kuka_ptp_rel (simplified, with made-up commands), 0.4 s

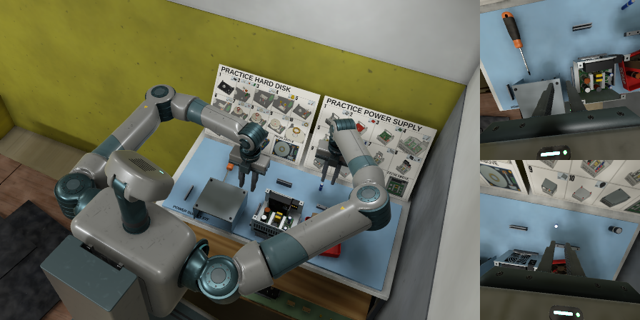R joints 107 38 -116 81 106 -78 29, 695 -307 139, -1 0 -100, 17 -99 0, 25. L joints 90 8 -85 102 90 -95 101, 514 -75 142, 0 0 -100, 12 -99 0, 32. Torso joints 658. Base. Camera -365 -507 1496, 55 29 -78, 51 -86 4

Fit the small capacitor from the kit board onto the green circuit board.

R: PTP_REL {A1 -3.04, A2 -2.80, A3 -1.12, A4 -4.23, A5 0.10, A6 2.82, A7 -0.11}
L: PTP_REL {A1 0.05, A2 -0.08, A3 0.01, A4 0.04, A5 0.02, A6 -0.04, A7 0.13}
